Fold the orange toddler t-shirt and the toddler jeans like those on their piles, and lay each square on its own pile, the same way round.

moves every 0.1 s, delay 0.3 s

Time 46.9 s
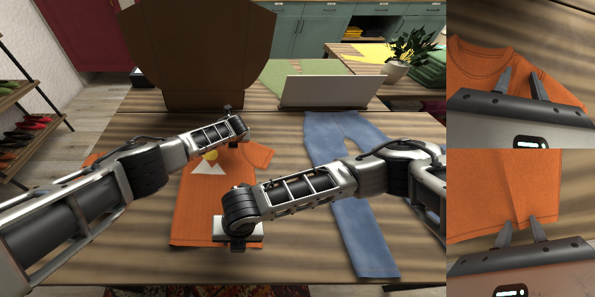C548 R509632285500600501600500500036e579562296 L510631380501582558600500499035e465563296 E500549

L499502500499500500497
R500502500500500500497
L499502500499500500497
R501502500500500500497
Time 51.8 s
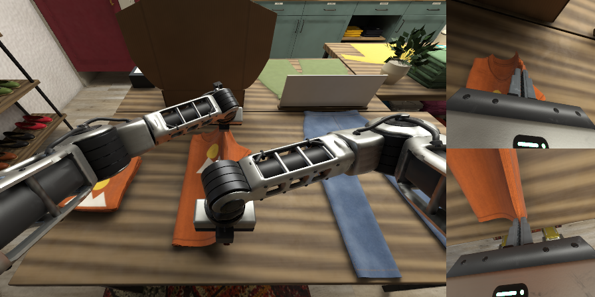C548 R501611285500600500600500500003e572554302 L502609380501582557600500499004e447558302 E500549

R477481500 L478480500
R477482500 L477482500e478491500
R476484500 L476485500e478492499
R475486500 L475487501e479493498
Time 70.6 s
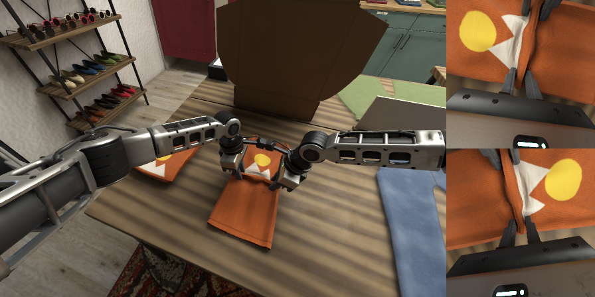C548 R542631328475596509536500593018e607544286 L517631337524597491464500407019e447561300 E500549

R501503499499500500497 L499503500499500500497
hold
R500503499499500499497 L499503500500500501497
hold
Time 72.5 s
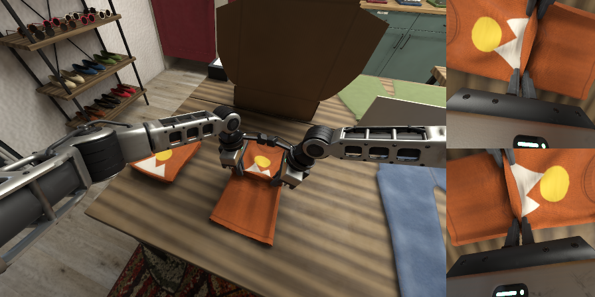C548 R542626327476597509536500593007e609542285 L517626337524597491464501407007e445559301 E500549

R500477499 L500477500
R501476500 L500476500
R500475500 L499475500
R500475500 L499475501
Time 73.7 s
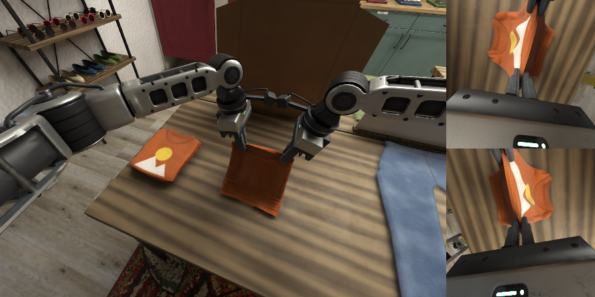C548 R542594328476597509536500593007e614528282 L516594338524597491464501407007e440545306 E500549

R499477502 L499477502
R499478502 L500478502
R499479502 L500479502
R500481502 L500481501
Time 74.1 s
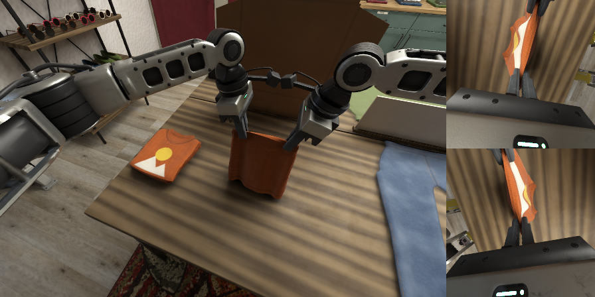C548 R542583328476597509536500593007e614524282 L516583339524597491464500407007e440539307 E500549

R500483502 L500483501
R499485501 L500485501
R499486501e498492501 L499487502
R500489501e499493500 L499489501
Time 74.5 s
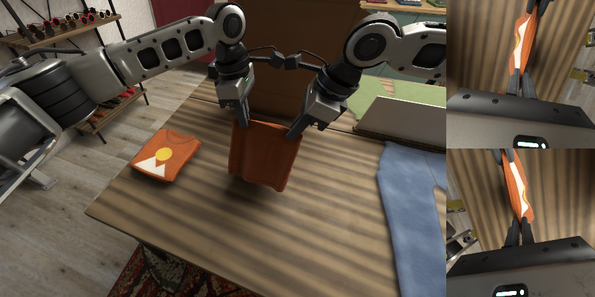C548 R542574329476597509536500593007e614521282 L515574339524597491464500407007e441534308 E500549

R500494501e499495500 L500494500
Re500499500 L500498500
hold
hold
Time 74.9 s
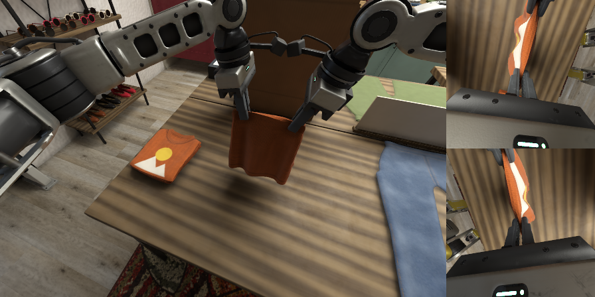C548 R541569330476597509536500593007e613519282 L515569340524597491464501407007e442531308 E500549

hold
hold
hold
hold
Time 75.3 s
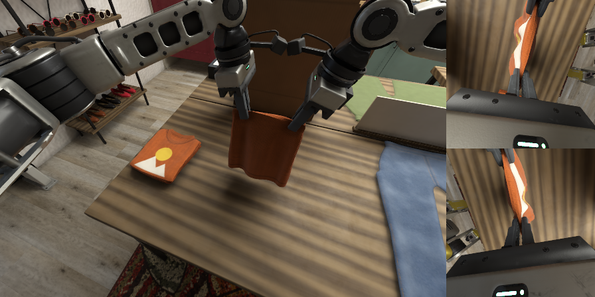C548 R541569330476597509536500593007e613518282 L515569340524597491464500407007e442531308 E500549

hold
hold
R495500504 L495499505
R490499508501500499500 L490499509501500500500
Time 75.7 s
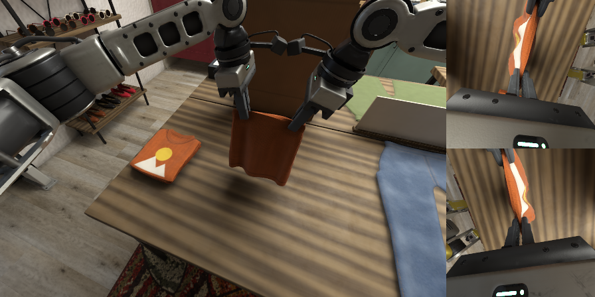C548 R541569330476597509536500593007e613518282 L515569340524597491464500407007e442531308 E500549

R486499512502500499500 L486499512502500499500
R484498514503500499500 L484498513502500499500
R482499515503500499500 L482498515503500499500
R480499516503501499500 L480499517503500499500
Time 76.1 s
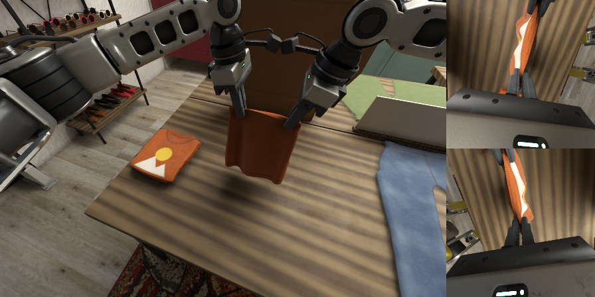C548 R538569332476597510536499593007e611518284 L512569342524597492464501407007e441531308 E500549

R478498517503501499500 L478499518503500499500
R477498518504500499500 L477499519503501499500
R476499518504500499500e476493515 L475498519504501499500
R474499519504501499500e474494515 L474499519504500499500
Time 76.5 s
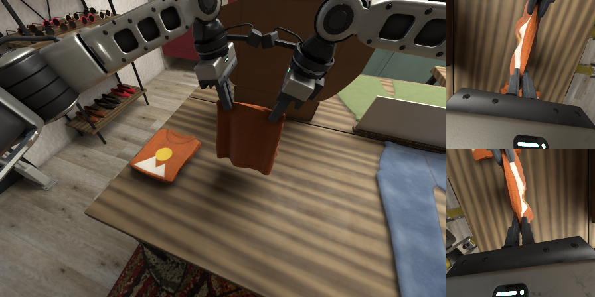C548 R530568339478597514537495593007e604517291 L504568349526596495464505407007e436531308 E500549

R473498519504501498500 L473499520504500498500
R472499518504500498500 L473499520504500498500
R472500518504500499500 L472500519504500499500e486498496
R471500518505501499500 L471500518505501499500e485497496
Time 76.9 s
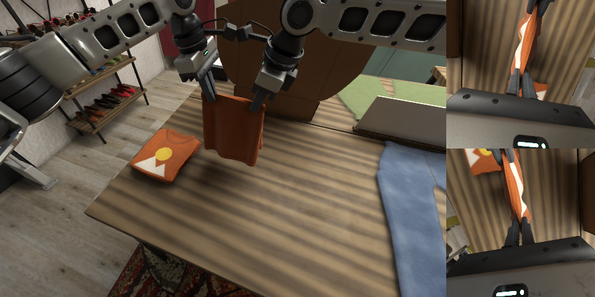C548 R519567347480596519537489592007e593515297 L493567357528596500463511408007e430531307 E500549

R471500518505501498500 L470499519505501498500
R470500518505501498500 L469500519504501498500
R469501518505501498500 L469501518504500498500
R469501517505500499500 L470501518505500498500
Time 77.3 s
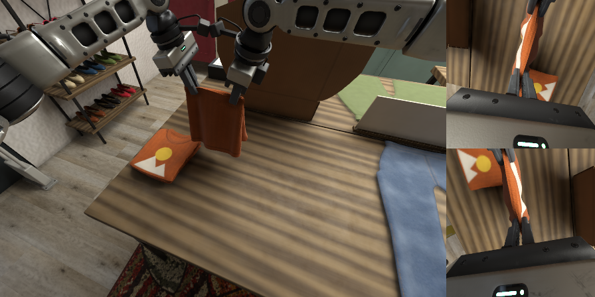C548 R507567355483595525537482591007e580515303 L481567366530595506462518409007e424530305 E500549

R470501516505500499500e464498504 L470501518505500499500
R471501515504501498500 L471501517504501499500
R472500514504501498500 L473501515504501498500
R475502513504501499500 L475502513505500498500
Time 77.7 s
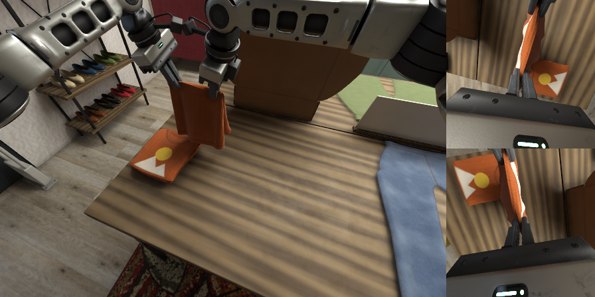C548 R494568363485594532537476590007e565515307 L468567374533594512463525411007e419531304 E500549

R478502511505500499500 L478503511504500499500
R481502509504500498500 L480502509504501499500
R484502507503501499500 L484502507503501499500
R486503506503501499500 L486504506503500499500
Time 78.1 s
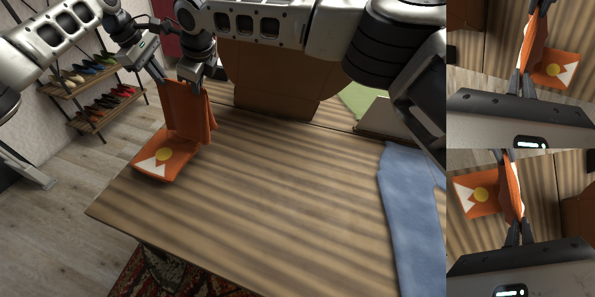C548 R482568369488592537538470588007e549516307 L456568380536592517463531413007e417531302 E500549

R489504504503500499500 L489505504
R491505502 L490505503502500499500
R493506501502500500500 L493505502502500499500
R494505501502500499500 L494505501
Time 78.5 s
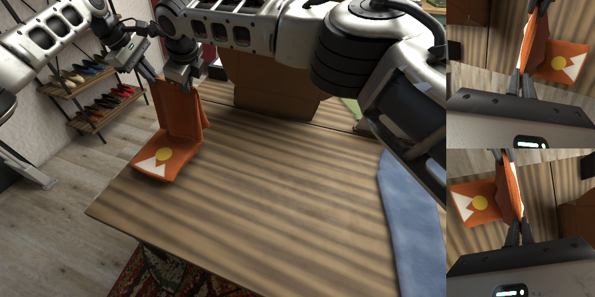C548 R475570371490591541538465586007e539518305 L449570383537590521462535414007e415532302 E500549

R496503501 L497503500501500500500
hold
hold
hold
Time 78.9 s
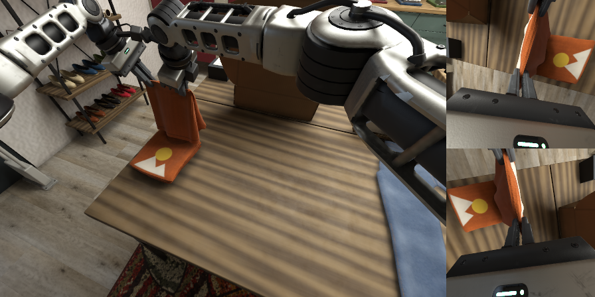C548 R472572372491590543537463585007e535520305 L446572384538590523463537415007e414533301 E500549

hold
hold
hold
hold
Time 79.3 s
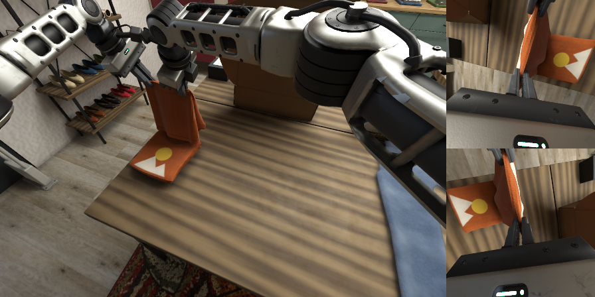C548 R472572372491590543537463585007e534520304 L446572383538590523463537415007e413534301 E500549

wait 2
R503501505 L502501505
R505503509 L504503510
R505505510 L505505511
R503505508 L503505508
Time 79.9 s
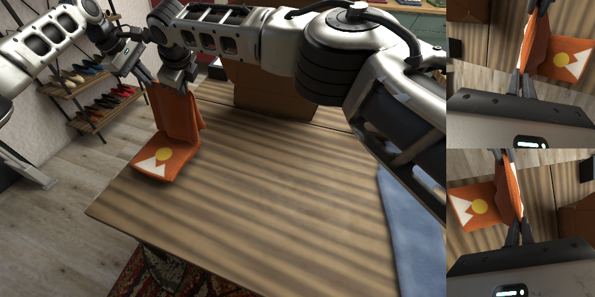C548 R472572372491590543537463585007e534520304 L446572384538590523463537415007e413534301 E500549

R502504505 L501504505
R501504503 L500503503
R500504499499500501500 L500503499499500501500
R497503493497500501500 L497503494497500501500
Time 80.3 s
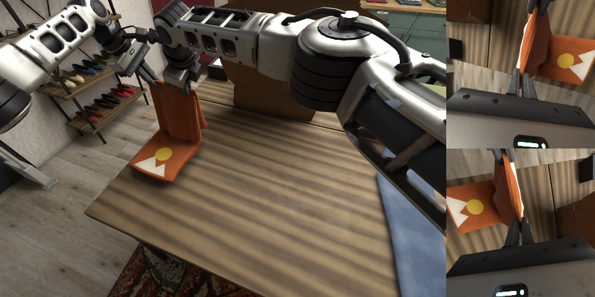C548 R474574376491590543537463585007e532522304 L448574387538590523463537415007e420533303 E500549

R495502488497500501500 L494503487496500501500
R493503483496500502500 L492503483496500501500
R492503481496500502500 L491504480496500502500e478503491
R491503480496500502500 L492503480496500502500e479500491
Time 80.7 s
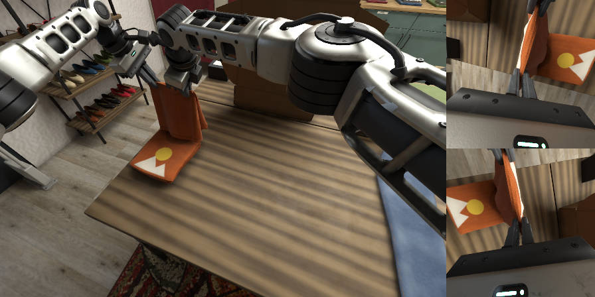C548 R474575375490591541537465586007e532523304 L448575387537590521462535414007e421533304 E500549

R492503481497500501500e504496501 L492503481497500501500
R493504482e504496501 L492505482498500500500
R493506483499500500500e502498501 L492507483
R493507484499500500500 L493507484499500500500
